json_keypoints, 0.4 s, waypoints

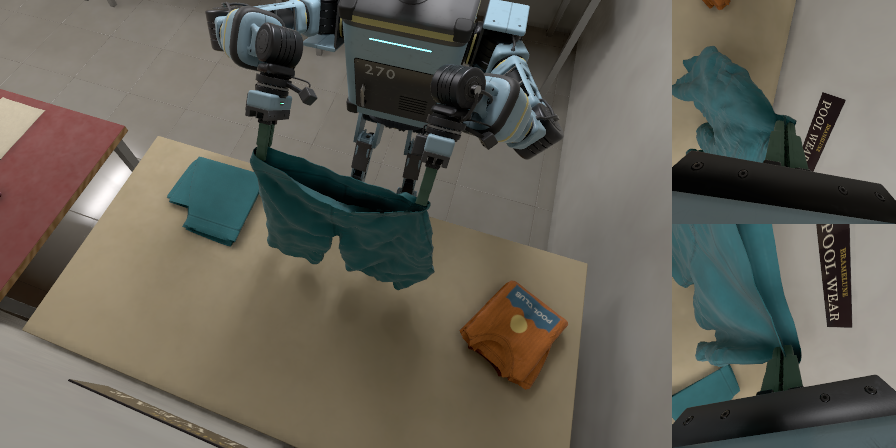R 590 -168 561, 71 0 -70, 70 -1 71, 2. L 592 169 561, 71 -1 -70, 70 0 71, 3. Base. Camera 1017 160 1239, -42 -17 -89, -33 94 -3
{"right": {"points": [505.1, -168.4, 645.7, 582.6, -167.7, 553.4, 598.1, -168.0, 569.1]}, "left": {"points": [506.5, 170.2, 645.4, 599.6, 168.9, 568.9, 583.7, 168.9, 552.8]}, "base": [0.0, 0.0, 0.000]}

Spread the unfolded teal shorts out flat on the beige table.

{"right": {"points": [514.2, -168.7, 641.9, 591.8, -168.1, 549.9, 606.0, -168.3, 564.0]}, "left": {"points": [515.5, 170.6, 641.2, 607.9, 169.5, 563.8, 592.0, 169.5, 548.1]}, "base": [82.7, 1.8, -0.005]}
